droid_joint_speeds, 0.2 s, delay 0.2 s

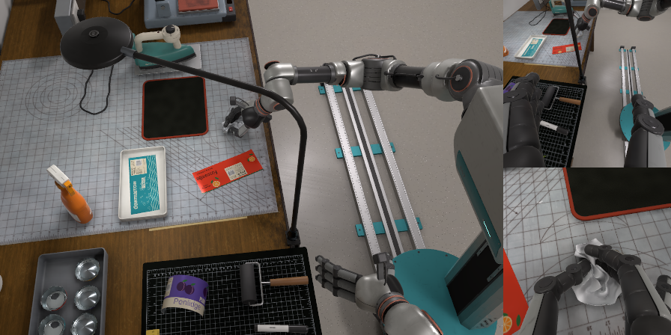R joints 26 48 -14 88 -145 68 -73, 671 -488 17, 61 -17 -78, -16 -98 9, 2, tips 0 -3 141, 23 6 145, 0 17 144, -23 104 128. L joints 40 38 -13 118 -86 88 -122, 461 136 294, 17 -81 -55, -99 -12 -12, 126, tips 0 76 145, 23 -74 147, 0 -74 147, -23 -74 147. Torso joints 616. Camera 709 529 1281, -5 -56 -83, -99 12 -2

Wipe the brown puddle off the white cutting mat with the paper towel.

[-0.12, 0.12, 0.15, -0.13, 0.19, -0.15, -0.20, 1.00, 0.000, 0.000, 0.000, 0.000, 0.000, 0.000, 0.000, 0.000, 0.000, 0.000, 0.000, 0.000, 0.00, 0.00, 0.00, -0.01, 0.00, 0.00, 0.00, 0.00, 0.000, 0.000, 0.000, 0.000, 0.000, 0.000, 0.000, 0.000, 0.000, 0.000, 0.000, 0.000, -0.002]
